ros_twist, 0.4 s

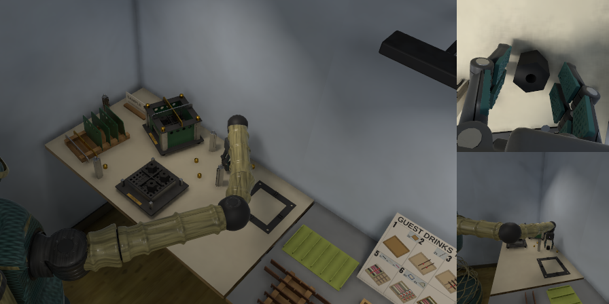R 711 -758 818, 0 1 -100, 35 -94 -1, 60. Base. Camera -675 -596 2332, 69 -7 -72, -2 -100 8

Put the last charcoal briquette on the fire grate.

twist: {linear: {x: -0.001, y: -0.003, z: -0.003}, angular: {x: -0.01, y: -0.01, z: 0.00}}
gripper: {position: 0.014}
cmd_vel: {linear: {x: 0.000, y: 0.000}, angular: {z: 0.000}}
